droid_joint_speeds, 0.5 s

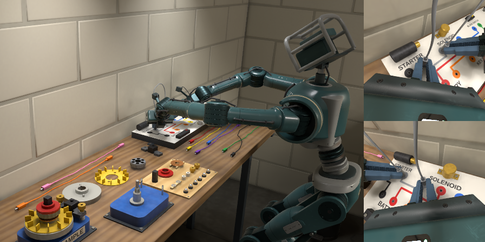R joints 97 0 -109 63 69 -33 47, 652 127 874, 63 45 -63, 58 -82 -1, 11. L joints 100 46 -112 76 126 -34 -34, 654 215 875, 53 -53 -66, -72 -70 -1, 11. Torso joints 264. Base. Camera -251 1676 1523, 44 -83 -34, -87 -49 6

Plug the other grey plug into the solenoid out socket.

[-0.02, -0.01, 0.00, -0.03, 0.03, 0.00, -0.05, 1.00, -0.02, -0.02, 0.00, -0.02, -0.01, -0.01, -0.01, 1.00, -0.001, 0.000, 0.000, 0.000]
